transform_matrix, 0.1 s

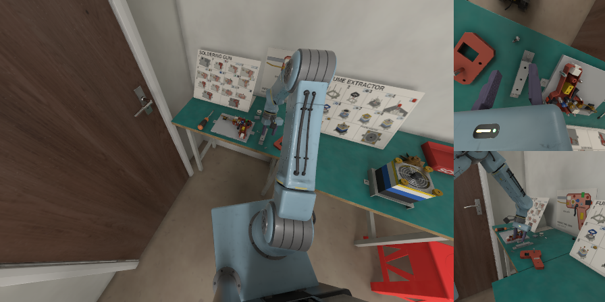R 520 -105 77, -33 18 -93, -1 98 19, 49. Head -9 55. Camera 12 174 687, 57 -9 -82, -15 -99 0
matrix: -0.944 -0.008 -0.331 0.520 -0.071 0.982 0.178 -0.105 0.323 0.191 -0.927 0.077; gripper: 0.049
head: -0.149 0.960

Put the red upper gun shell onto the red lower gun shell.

matrix: -0.937 -0.271 -0.220 0.496 -0.300 0.947 0.114 -0.158 0.178 0.173 -0.969 0.075
